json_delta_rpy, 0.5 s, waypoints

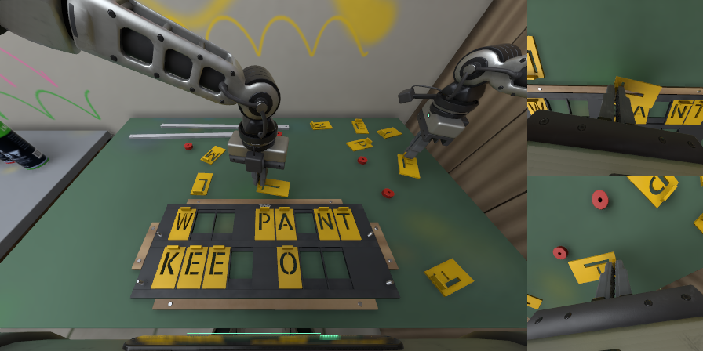R 470 -397 75, 1 -1 -100, 92 -38 1, 4. L 383 9 66, 0 0 -100, -21 -98 0, 4. Base. Head 0 50. Camera 117 0 396, 65 0 -76, 0 -100 0

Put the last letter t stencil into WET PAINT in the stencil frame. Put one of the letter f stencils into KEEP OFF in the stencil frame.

{"right": {"position": {"x": -93.3, "y": 121.1, "z": 5.5}, "rotation": {"roll": 0.2, "pitch": 0.4, "yaw": 9.1}, "grip": 0.00}, "left": {"position": {"x": -36.4, "y": 60.7, "z": -1.8}, "rotation": {"roll": 0.1, "pitch": 0.2, "yaw": -56.8}, "grip": 0.00}, "base": {"forward": 0.2, "left": 0.0, "turn_left": 0.0}}
